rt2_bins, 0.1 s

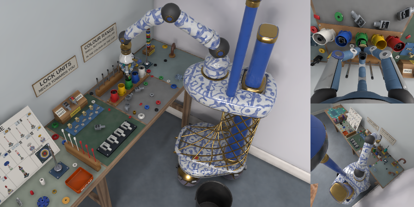R 576 96 142, 1 0 -100, 63 78 1, 11, tips 0 -13 146, 12 7 146, -12 7 146. Base. Camera -87 1408 1376, 24 -65 -72, -94 -34 0

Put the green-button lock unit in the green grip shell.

0 128 126 127 128 127 133 255 128 128 128 128 128 128 128 128 128 128 128 128
